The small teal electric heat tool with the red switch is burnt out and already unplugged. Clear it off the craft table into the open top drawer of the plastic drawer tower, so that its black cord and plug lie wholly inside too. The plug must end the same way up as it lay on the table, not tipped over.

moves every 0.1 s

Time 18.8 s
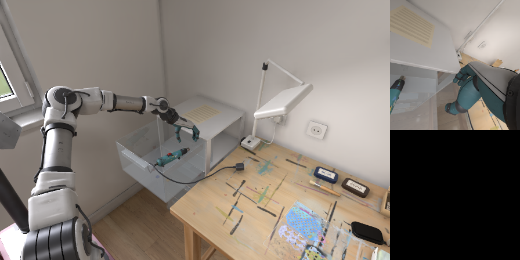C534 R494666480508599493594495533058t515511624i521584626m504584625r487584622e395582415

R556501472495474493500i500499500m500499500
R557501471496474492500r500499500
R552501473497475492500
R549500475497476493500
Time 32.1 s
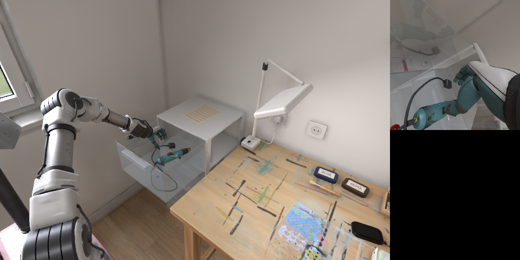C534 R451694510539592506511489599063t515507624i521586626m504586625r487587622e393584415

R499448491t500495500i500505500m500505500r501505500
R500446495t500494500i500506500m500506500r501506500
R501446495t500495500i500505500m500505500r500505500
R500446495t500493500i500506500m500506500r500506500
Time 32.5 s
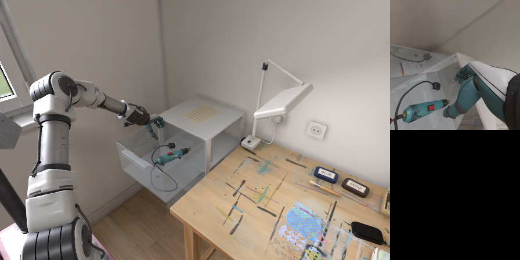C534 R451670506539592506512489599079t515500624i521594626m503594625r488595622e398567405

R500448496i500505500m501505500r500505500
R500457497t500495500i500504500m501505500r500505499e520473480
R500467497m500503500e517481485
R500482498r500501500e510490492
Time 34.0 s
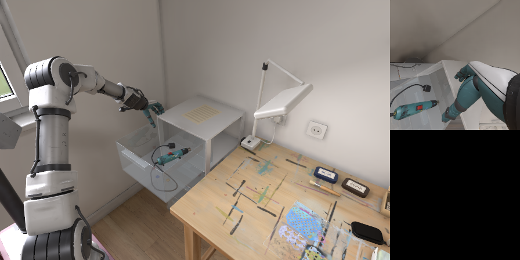C534 R451651504539592505512490599092t515493624i521600626m504600625r488601622e406555396

hold
hold
hold
hold
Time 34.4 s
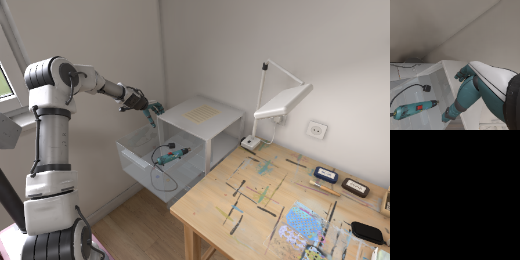C534 R451651504539592505512490599092t515493624i521600626m504600625r488601622e406555396

done
